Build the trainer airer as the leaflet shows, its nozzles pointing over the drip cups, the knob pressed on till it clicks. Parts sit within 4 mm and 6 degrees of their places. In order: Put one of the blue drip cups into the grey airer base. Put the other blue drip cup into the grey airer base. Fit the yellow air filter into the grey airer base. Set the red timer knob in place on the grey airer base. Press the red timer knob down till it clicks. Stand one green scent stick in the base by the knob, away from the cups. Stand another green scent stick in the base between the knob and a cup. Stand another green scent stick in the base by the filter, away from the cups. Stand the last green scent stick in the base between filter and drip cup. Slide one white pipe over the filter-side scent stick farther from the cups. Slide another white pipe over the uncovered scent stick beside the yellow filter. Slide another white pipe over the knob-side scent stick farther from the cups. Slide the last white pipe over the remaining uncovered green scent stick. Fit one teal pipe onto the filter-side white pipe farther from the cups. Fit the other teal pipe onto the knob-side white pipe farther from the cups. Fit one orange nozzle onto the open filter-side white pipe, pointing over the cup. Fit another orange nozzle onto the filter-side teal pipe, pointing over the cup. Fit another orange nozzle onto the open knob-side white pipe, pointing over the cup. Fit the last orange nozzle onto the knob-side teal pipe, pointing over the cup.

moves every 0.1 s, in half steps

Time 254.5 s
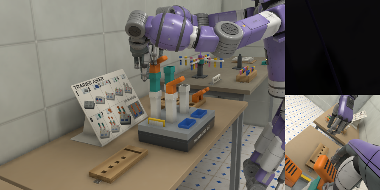C515 R513547568498600501445500416036t515521624i524572625m506572625r489543556e574512643 L499553519500600500497500400020t515471624i523436626m506436625r490460566e565519492

Rt500498500i500502500m500502500
Rt500495500i500505500m500505500r500499502
Rt500496500i500504500r500499505
Rt500498500r500499506
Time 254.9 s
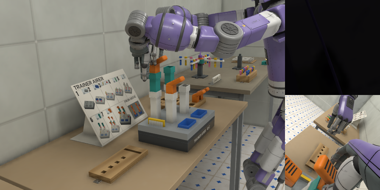C515 R513547568498600501445500416045t515517624i524576625m506577625r489542559e574512643 L499553519500600500497500400020t515471624i523436626m506436625r490460566e565519492

Rr501499505
Rr501499505
Rm500499500r500499504
R500496500
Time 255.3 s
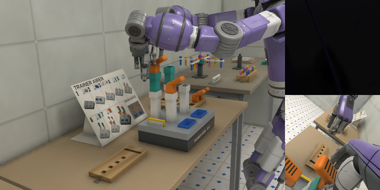C515 R513547568498600501445500416045t515517624i524577625m506577625r490540565e574512643 L499553519500600500497500400020t515471624i523436626m506436625r490460566e565519492

R500476500r500500502
R503452501
R508424512
R517416528e505454528
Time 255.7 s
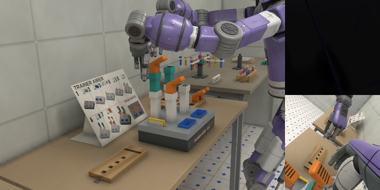C515 R514536570497600501445499416045t515517624i524577625m506576625r490540566e574508644 L499553519500600500497500400020t515471624i523436626m506436625r490460566e565519492

R536454560e517480568
R553506590e532516603
R561544607e547542617
R563554608e558544612
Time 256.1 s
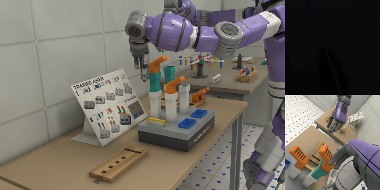C515 R524537588497600501445499416045t515517624i524577625m506576625r490540566e580508662 L499553519500600500497500400020t515471624i523436626m506436625r490460566e565520492

R562556604e568540604
R564556604e577538598
R562556604499498496500e585534591
R562556604e591528583
